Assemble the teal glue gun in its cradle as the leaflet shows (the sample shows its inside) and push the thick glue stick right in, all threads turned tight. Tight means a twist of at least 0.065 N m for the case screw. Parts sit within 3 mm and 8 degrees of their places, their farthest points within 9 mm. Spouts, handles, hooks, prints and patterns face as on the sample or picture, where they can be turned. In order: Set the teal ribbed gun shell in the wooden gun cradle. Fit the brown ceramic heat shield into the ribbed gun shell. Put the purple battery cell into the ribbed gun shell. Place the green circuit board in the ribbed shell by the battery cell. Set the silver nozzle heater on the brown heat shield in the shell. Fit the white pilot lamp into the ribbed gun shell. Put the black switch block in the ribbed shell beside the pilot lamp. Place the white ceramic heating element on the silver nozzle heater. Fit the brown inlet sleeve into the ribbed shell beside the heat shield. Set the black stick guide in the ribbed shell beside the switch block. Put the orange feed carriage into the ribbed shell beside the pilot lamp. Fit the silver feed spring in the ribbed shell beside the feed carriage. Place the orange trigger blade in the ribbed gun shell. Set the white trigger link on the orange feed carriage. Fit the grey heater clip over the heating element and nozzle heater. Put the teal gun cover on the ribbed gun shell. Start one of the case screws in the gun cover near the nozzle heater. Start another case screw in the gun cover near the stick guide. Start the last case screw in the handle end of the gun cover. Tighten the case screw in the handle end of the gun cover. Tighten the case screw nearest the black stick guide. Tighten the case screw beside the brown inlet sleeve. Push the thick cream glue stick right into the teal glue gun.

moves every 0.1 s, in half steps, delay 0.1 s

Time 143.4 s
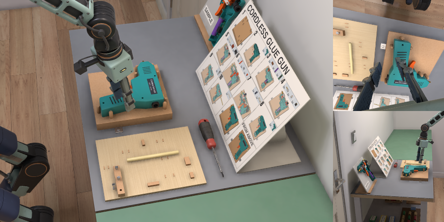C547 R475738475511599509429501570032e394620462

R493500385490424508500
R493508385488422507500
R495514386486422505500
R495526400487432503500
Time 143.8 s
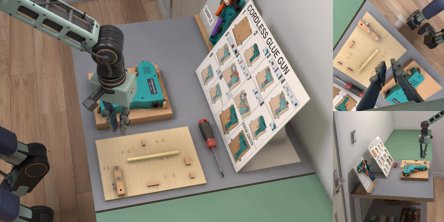C547 R473739450502600505402501520017e396625450

R494536420489448502500e509528453
R498538450494468501500
R500534475496484499500
R500520492
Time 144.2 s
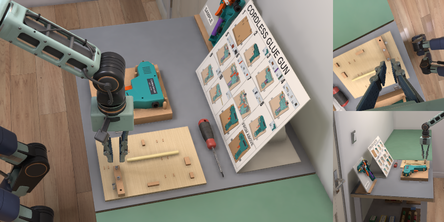C547 R472747438500600501400500492017e398630441

hold
hold
hold
R501514502500502500500
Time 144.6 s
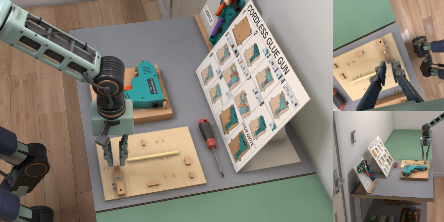C547 R472748438500600500400500492017e398630441

R500528502
R500530500500502502500
R500522500
R500512500
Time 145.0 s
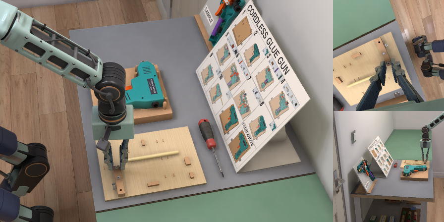C547 R472753438499600500400499494017e401633440

R500504500500500500490
R500500500
hold
hold
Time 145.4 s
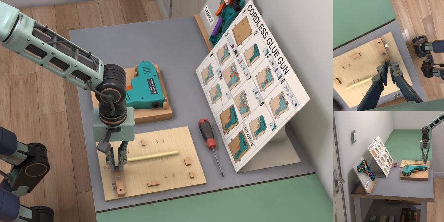C547 R472754438499600500400499494008e401633440

hold
R500500500500500500497
hold
hold
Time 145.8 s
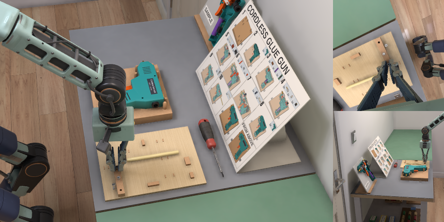C547 R472754438499600500400499494007e401633440

R500486500
R500470500
R500458500
R501454502500498500500
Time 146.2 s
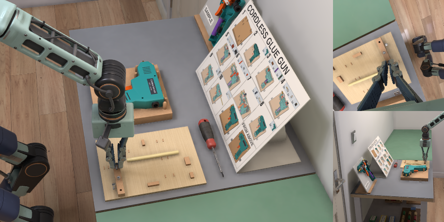C547 R472748438500600500400500494007e399631442

R505448515500488500500
R510446535500476500500
R521456567500456500500
R529472593500438500500
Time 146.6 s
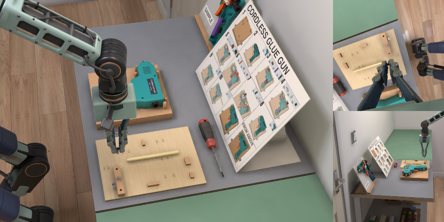C547 R475737446500600500403500475007e397627446

R534484607500428500500
R535488611502426500500e539518501
R535492613502426500500e547524501
R533496611500426500500e554526507
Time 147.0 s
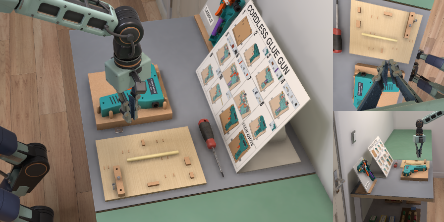C547 R482734470500600500431500427007e405630448

R533502611500426500500
R535506611500426500500
R535508611502426500500
R533510611502426499500
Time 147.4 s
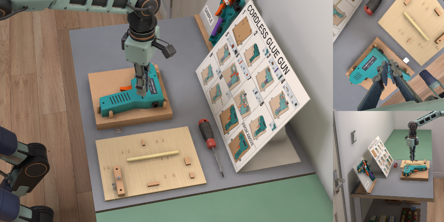C547 R490735494499600499481499402007e419638452

R530512600500432498500
R527512587500442498500
R520514564502456500500
R511516540500472500500
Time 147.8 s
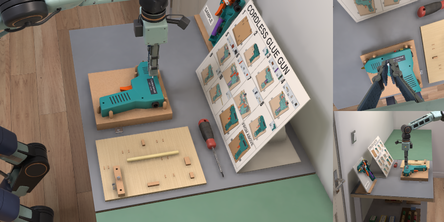C547 R496738513499600499526500403007e431646459

R506510518500486498500
hold
R500500500
R500500500
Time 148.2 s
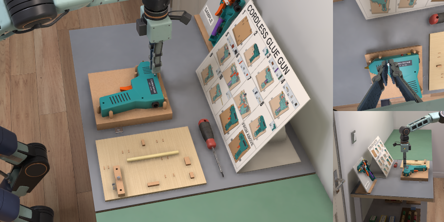C547 R496739516500600499532499405007e432648460

hold
R500504500
R500510500
R500512500
